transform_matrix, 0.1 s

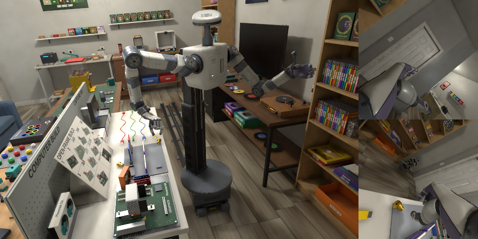R 42 -489 77, 38 -28 -88, 85 49 21, 19, tips 15 23 124, 15 70 125, 6 43 74, -10 40 66, -21 39 60. L 620 33 431, -2 -98 17, -98 -1 -19, 96, tips 15 12 123, 21 -106 124, 4 -106 125, -13 -107 122, -28 -104 102. Base. Camera 1047 -1182 740, -68 60 -43, 69 72 -8
right matrix: -0.376 0.845 0.380 0.042 0.826 0.492 -0.277 -0.489 -0.421 0.209 -0.883 0.077; gripper: 0.019; thumb: 0.015 0.023 0.124; index: 0.015 0.070 0.125; middle: 0.006 0.043 0.074; ring: -0.010 0.040 0.066; little: -0.021 0.039 0.060
left matrix: -0.192 -0.981 -0.021 0.620 0.174 -0.013 -0.985 0.033 0.966 -0.192 0.173 0.431; gripper: 0.096; thumb: 0.015 0.012 0.123; index: 0.021 -0.106 0.124; middle: 0.004 -0.106 0.125; ring: -0.013 -0.107 0.122; little: -0.028 -0.104 0.102
base: 0.000 0.000 0.000

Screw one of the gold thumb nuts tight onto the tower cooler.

right matrix: -0.411 0.819 0.400 0.030 0.801 0.534 -0.271 -0.477 -0.435 0.209 -0.876 0.065; thumb: 0.015 0.022 0.124; index: 0.015 0.071 0.125; middle: 0.006 0.044 0.074
left matrix: -0.191 -0.981 -0.021 0.621 0.173 -0.012 -0.985 0.032 0.966 -0.192 0.172 0.430
